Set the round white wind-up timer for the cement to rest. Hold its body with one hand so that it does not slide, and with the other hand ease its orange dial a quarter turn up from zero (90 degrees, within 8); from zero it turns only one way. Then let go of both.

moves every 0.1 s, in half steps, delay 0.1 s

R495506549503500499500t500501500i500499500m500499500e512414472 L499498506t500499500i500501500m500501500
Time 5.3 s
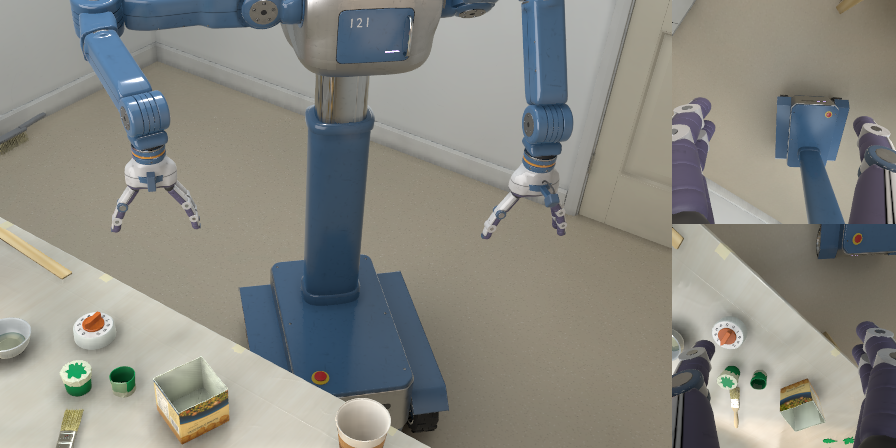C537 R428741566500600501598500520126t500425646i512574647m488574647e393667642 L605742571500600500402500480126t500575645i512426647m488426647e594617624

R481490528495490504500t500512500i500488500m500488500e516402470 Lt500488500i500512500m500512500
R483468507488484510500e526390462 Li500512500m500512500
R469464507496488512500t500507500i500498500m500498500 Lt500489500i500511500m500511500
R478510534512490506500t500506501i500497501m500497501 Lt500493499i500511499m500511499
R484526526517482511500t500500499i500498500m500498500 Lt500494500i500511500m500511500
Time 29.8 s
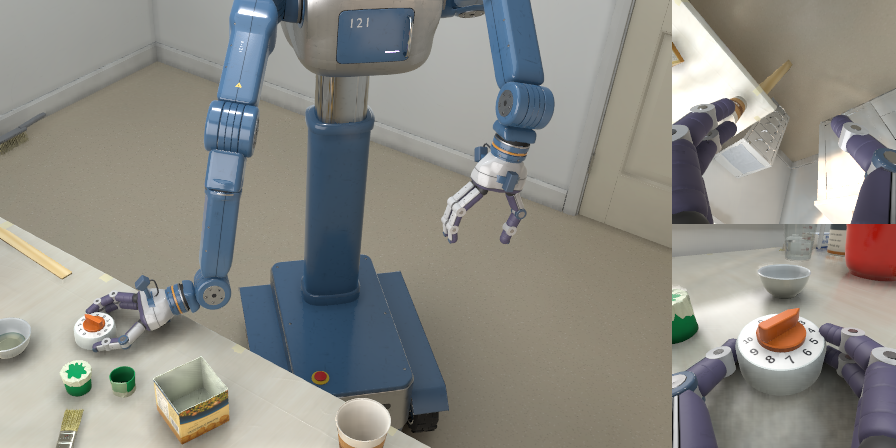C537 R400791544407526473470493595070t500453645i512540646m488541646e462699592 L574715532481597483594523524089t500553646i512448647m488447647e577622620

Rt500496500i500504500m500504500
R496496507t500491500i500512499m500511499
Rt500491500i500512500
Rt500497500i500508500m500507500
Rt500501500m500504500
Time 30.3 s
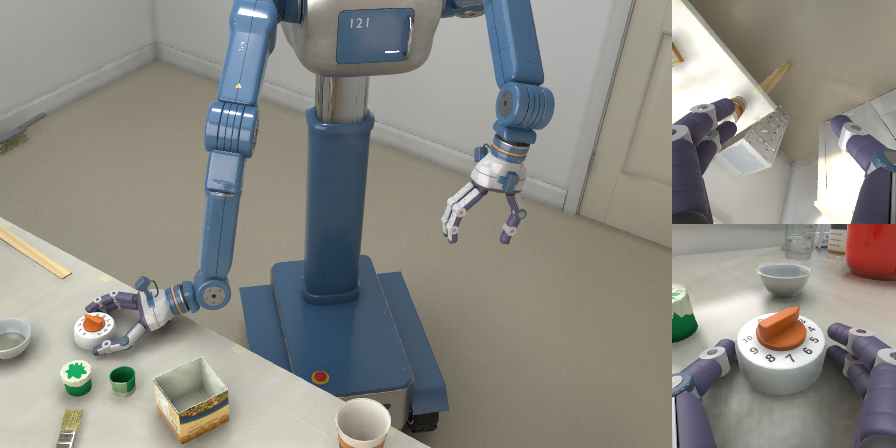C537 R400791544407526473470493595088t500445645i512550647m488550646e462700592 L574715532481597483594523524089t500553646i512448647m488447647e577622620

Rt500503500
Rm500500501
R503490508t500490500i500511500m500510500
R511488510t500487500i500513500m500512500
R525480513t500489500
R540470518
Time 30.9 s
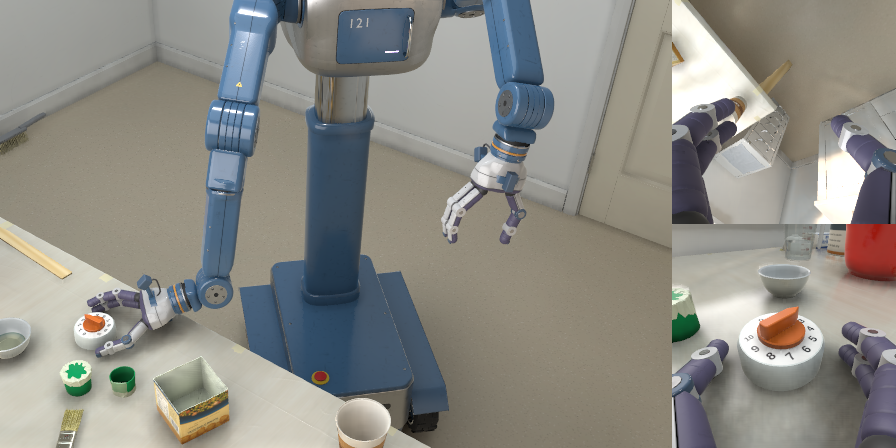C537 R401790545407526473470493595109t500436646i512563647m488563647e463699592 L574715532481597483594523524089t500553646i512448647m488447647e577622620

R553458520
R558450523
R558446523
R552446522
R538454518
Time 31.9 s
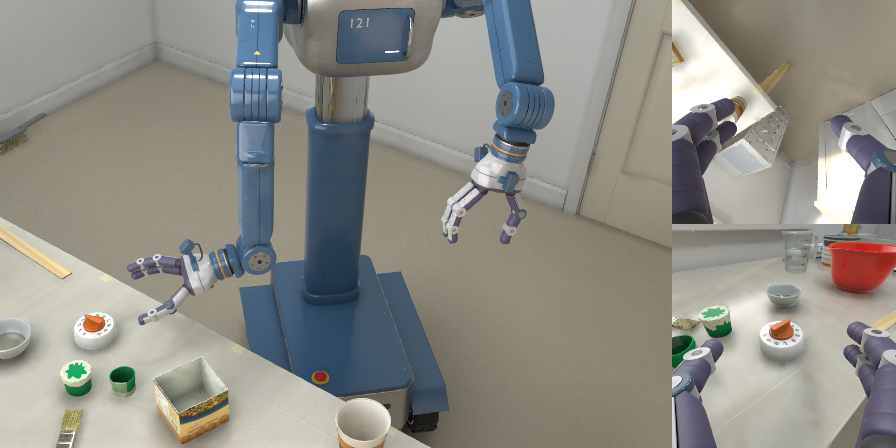C537 R421773551407526472470493595115t500433645i512565647m488565647e474677585 L574715532481597483594523524089t500553646i512448647m488447647e577622620

hold
hold
hold
hold
hold
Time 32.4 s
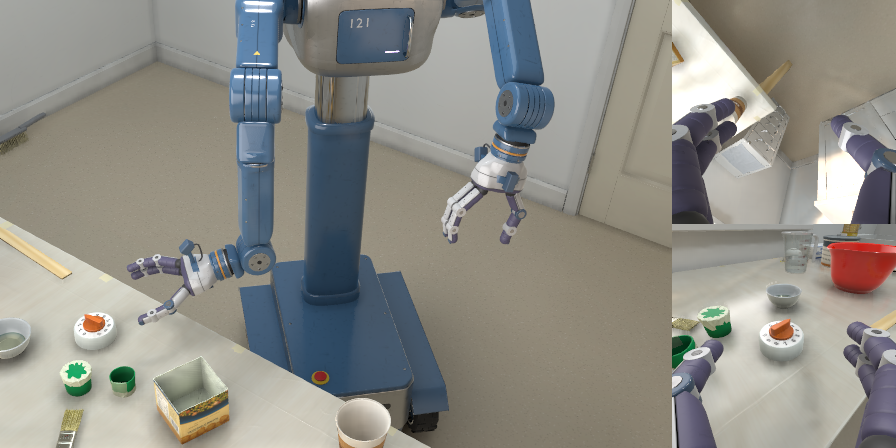C537 R421773551407526472470493595115t500433645i512565647m488565647e474677585 L574715532481597483594523524089t500553646i512448647m488447647e577622620

hold
hold
hold
hold
hold
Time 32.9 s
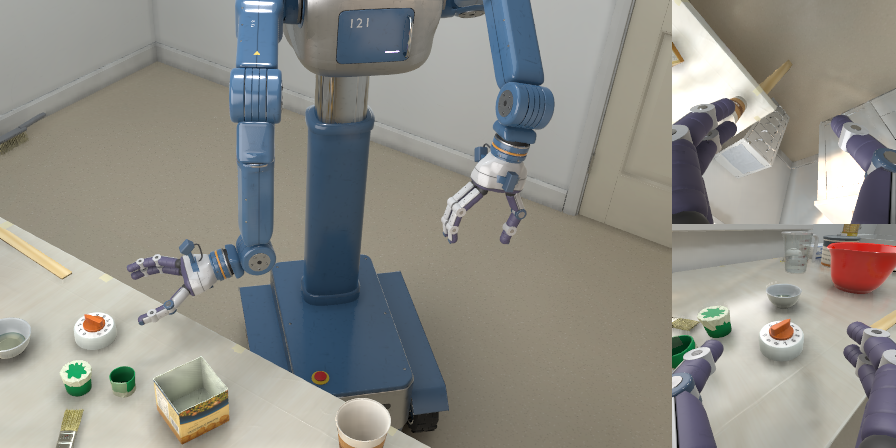C537 R421773551407526472470493595115t500433645i512565647m488565647e474677585 L574715532481597483594523524089t500553646i512448647m488447647e577622620

done
